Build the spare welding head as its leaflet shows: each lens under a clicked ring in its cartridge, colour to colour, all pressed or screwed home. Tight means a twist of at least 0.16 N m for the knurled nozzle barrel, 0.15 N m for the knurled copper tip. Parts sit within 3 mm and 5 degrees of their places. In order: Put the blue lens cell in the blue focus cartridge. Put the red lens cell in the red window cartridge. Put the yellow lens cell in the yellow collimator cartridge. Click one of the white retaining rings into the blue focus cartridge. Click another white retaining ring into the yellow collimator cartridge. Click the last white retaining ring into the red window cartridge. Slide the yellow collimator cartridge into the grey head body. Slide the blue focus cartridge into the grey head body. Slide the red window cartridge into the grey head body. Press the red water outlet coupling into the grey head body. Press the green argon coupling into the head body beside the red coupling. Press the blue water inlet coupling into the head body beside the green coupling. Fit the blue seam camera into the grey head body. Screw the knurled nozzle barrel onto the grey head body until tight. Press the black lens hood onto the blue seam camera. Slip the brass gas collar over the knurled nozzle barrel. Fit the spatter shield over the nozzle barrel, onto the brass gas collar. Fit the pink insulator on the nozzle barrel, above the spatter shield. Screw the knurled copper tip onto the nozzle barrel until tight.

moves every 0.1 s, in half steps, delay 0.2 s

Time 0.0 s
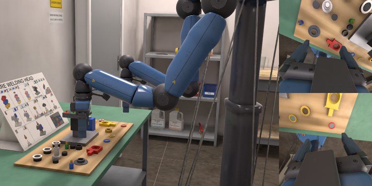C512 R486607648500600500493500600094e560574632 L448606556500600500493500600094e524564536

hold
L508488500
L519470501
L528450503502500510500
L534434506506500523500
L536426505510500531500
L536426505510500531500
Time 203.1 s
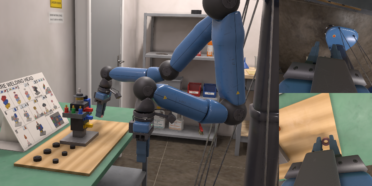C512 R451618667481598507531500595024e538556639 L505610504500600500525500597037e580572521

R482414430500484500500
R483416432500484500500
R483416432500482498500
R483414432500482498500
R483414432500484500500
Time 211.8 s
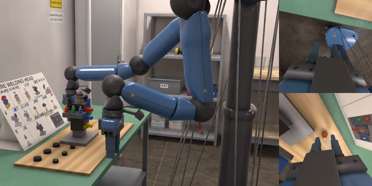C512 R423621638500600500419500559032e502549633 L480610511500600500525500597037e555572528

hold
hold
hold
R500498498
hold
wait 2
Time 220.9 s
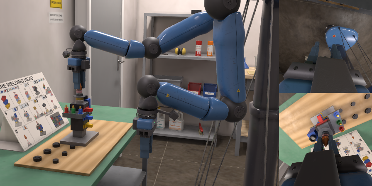C512 R437573605500600500434500425021e514528618 L508610513500600500525500597037e583572530

R500502498500608500500
R500502500500608500500
R500502500500610500500
R500502498500610500500
R500502498500608500500
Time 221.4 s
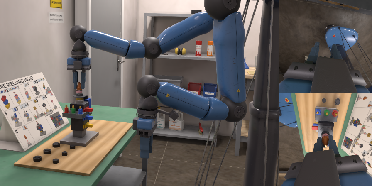C512 R437573605500600500402500519021e514528618 L508610513500600500525500597037e583572530

R500502498500608500500
R500502498500608500500
R500502498500610500500
R500502498500610500500
R500502500500608500500
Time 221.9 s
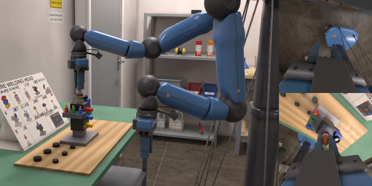C512 R437573605500600500467500594021e514528618 L508610513500600500525500597037e583572530

R500500500500608500500
R500500498500608500500
R500500498500608500500
R500500498498608500500
R500500500498608500500
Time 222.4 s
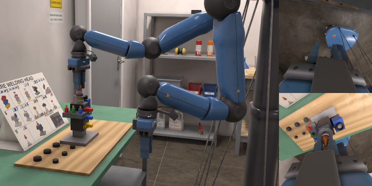C512 R437573605500600500564500577021e514528618 L508610513500600500525500597037e583572530

R500500500500608500500
R500500500500608500500
R500500500500608500500
R500500500500608500500
R500500500500608500500
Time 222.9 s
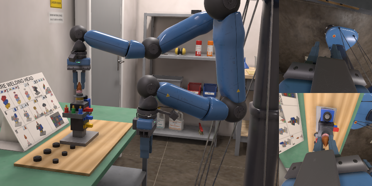C512 R437573605500600500599500484021e514528618 L508610513500600500525500597037e583572530

R500500500500608500500
R500500500500602500500
R500500500500562500500
R500500500500522500500
hold
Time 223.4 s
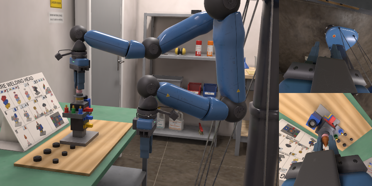C512 R437573605500600500543500410021e514528618 L508610513500600500525500597037e583572530

hold
R500500500500500500510
R500500500500500500508
hold
hold
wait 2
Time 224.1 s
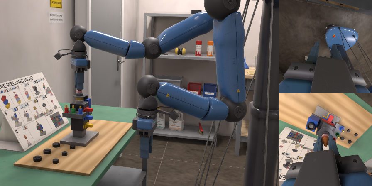C512 R437573605500600500539500408029e514528618 L508610513500600500525500597037e583572530

R500500500500492500500
R500500500500456500500
R502498500500418500500
R502498500500400500500
R500500500500398500500
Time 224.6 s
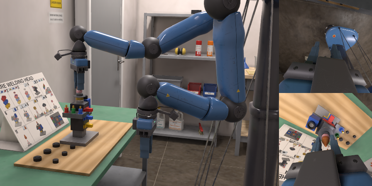C512 R436573605500600500559500420029e514528618 L508610513500600500525500597037e583572530

R500500500500398500500
R500500500500398500500
R500500500500396500500
R500498500500396500500
R500498500500398500500
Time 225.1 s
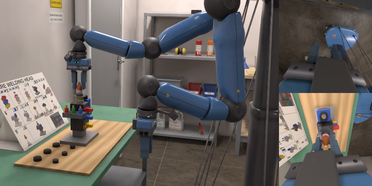C512 R437573605500600500600500504029e514528618 L508610513500600500525500597037e583572530

R502500500500398500500
R502500500500398500500
R500500500500398500500
R500500500500398500500
R500498500500396500500
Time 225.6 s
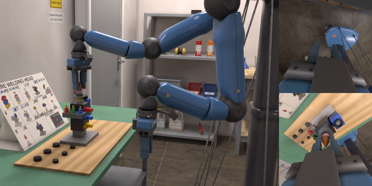C512 R437573605500600500552500585029e514528618 L508610513500600500525500597037e583572530

R500498500500398500500
R500500500500398500500
R502500500500398500500
R502498500500398500500
R500500500500396500500
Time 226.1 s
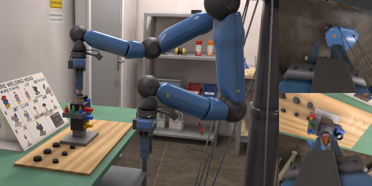C512 R437573605500600500458500591029e514528618 L508610513500600500525500597037e583572530

R500500500500398500500
R500500502500398500500
R500498500500398500500
R500498500500398500500
R500500500500396502500
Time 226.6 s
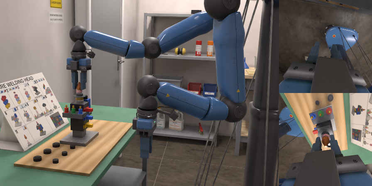C512 R437573605500600500401501515029e514528618 L508610513500600500525500597037e583572530

R500500500500398502500
R502500500500398500500
R502498500500398500500
R500500500500404500500
R500500500500440500500
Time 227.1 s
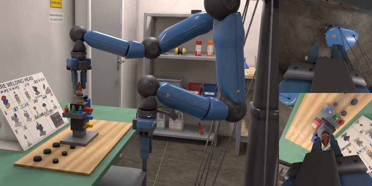C512 R437573605500600500432500426029e514528618 L508610513500600500525500597037e583572530

R500498500500480500500
hold
R500500500500500500471
hold
hold
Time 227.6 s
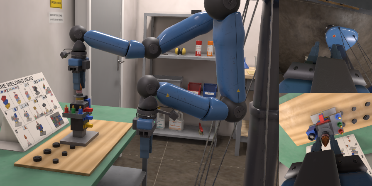C512 R437573605500600500463500407029e514528618 L508610513500600500525500597037e583572530

hold
R500498500500508500500
R500498500500544500500
R500498500500582500500
R500500500500600500500
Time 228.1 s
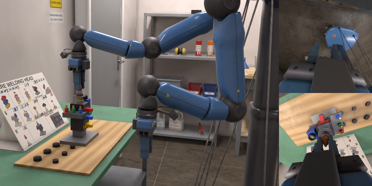C512 R437573605500600500457500410021e514528618 L508610513500600500525500597037e583572530

R500500500500602500500
R500500498500602500500
R500500498500602500500
R500500498500604500500
R500500500500604500500
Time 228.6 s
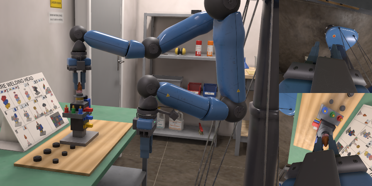C512 R437573605500600500402500482021e514528618 L508610513500600500525500597037e583572530

R500500500500602500500
R500500498500602500500
R500500498500604500500
R500500498500604500500
R500500498500602500500
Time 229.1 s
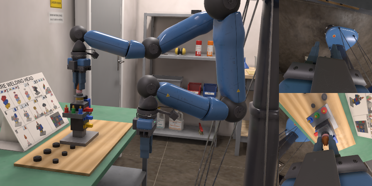C512 R437573605500600500430500572021e514528618 L508610513500600500525500597037e583572530

R500500498500602500500
R500500500500602500500
R500500500500602500500
R500500500500602500500
R500500498500604500500
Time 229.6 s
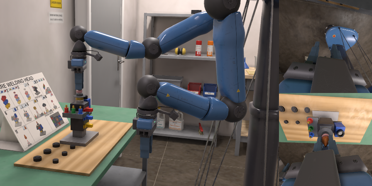C512 R437573605500600500521500598021e515528618 L508610513500600500525500597037e583572530

R500500498500604500500
R500500498500602500500
R500500500500602500500
R500500500500602500500
R500500500500602500500
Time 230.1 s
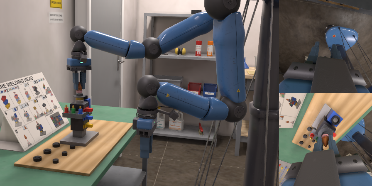C512 R437573605500600500593500537021e515528618 L508610513500600500525500597037e583572530

R500500500500602500500
R500500500500604500500
R500500500500604500500
R500500500500602500500
R500500500500596500500
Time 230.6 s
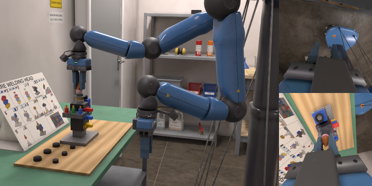C512 R437573605500600500582500443021e514528618 L508610513500600500525500597037e583572530

R500500500500560500500
hold
hold
hold
R500500500500500500510
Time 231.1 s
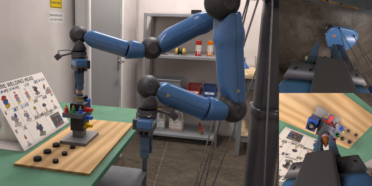C512 R437573605500600500539500408021e514528618 L508610513500600500525500597037e583572530

R500500500500500500508
hold
hold
R500500500500476500500
R500498500500434500500
R502498500500408500500
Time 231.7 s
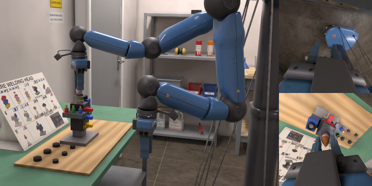C512 R437574605500600500546500411029e514528618 L508610513500600500525500597037e583572530

R502498500500400500500
R500500500500398500500
R500500500498396500500
R500500500498396500500
R500500500500398500500
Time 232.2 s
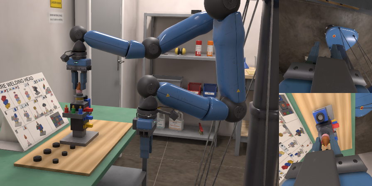C512 R437573605500600500599500485029e514528618 L508610513500600500525500597037e583572530

R500498500500398500500
R502498500500398500500
R502498500500398500500
R500500500500396500500
R500500500500398500500
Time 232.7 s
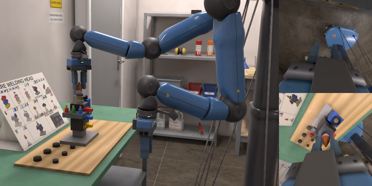C512 R437573605500600500568500574029e514528618 L508610513500600500525500597037e583572530

R500500500500398500500
R500498500500396500500
R500498500500398500500
R502500500500398500500
R502500500500398500500
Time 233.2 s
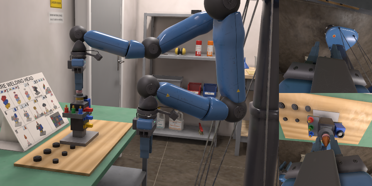C512 R437573605500600500476500597029e514528618 L508610513500600500525500597037e583572530

R500498500500398500500
R500498500500398500500
R500500500500398500500
R500500500500396500500
R500498500500396500500
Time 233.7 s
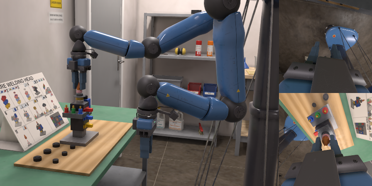C512 R437573605501600500406501535029e514528618 L508610513500600500525500597037e583572530

R500498500500398500500
R500498500500398500500
R500500500500398502500
R500500500498398500500
R502500501500398500500
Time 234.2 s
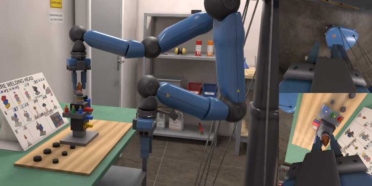C512 R436573605500600500419500441029e514528618 L508610513500600500525500597037e583572530

R500498502500420500500
R500500500500462500500
hold
hold
R502498500500500500471
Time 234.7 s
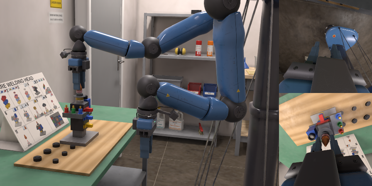C512 R436573605500600500463500407029e514528618 L508610513500600500525500597037e583572530

hold
hold
R500500500
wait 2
R500500500500524500500
R500500500500566500500
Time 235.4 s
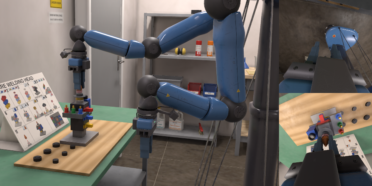C512 R437573605500600500463500407021e514528618 L508610513500600500525500597037e583572530

R500500500500594500500
R500500500500602500500
R500500500500602500500
R500500500500602500500
R500500500500602500500
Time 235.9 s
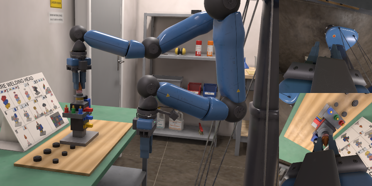C512 R437573605500600500411500455021e514528618 L508610513500600500525500597037e583572530

R500500500500602500500
R500500500500602500500
R500500500500604500500
R500500500500604500500
R500500500500602500500
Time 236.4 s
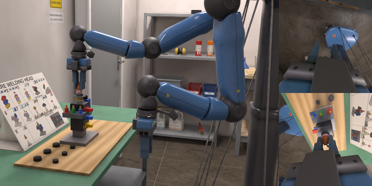C512 R437573605500600500413500549021e514528618 L508610513500600500525500597037e583572530

R500500500500602500500
R500500500500602500500
R500500500500602500500
R500502500500602500500
R500502498500604500500
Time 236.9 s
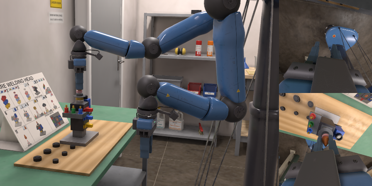C512 R437573605500600500492500600021e514528618 L508610513500600500525500597037e583572530

R500502498500604500500
R500502500500602500500
R500502500500602500500
R500502500500602500500
R500502500500602500500
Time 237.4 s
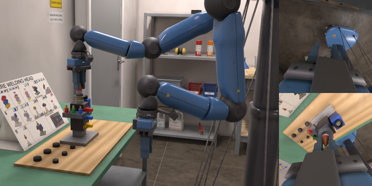C512 R437573605500600500578500562021e514528618 L508610513500600500525500597037e583572530

R500502498500604500500
R500502498500604500500
R500502498500602500500
R500502500500602500500
R500502500500602500500
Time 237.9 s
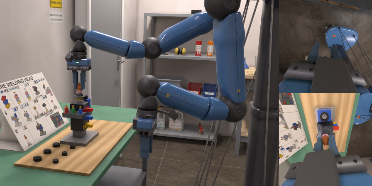C512 R437573605500600500595500469021e514528618 L508610513500600500525500597037e583572530

R500502500500602500500
R500502498500580500500
R500502498500538500500
hold
hold
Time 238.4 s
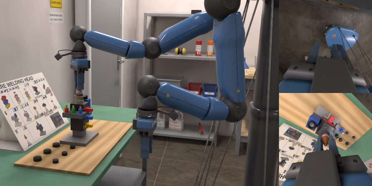C512 R437573605500600500540500409021e514528618 L508610513500600500525500597037e583572530

R500502500500500500510
R500502500500500500508
hold
hold
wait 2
R500498500500492500500
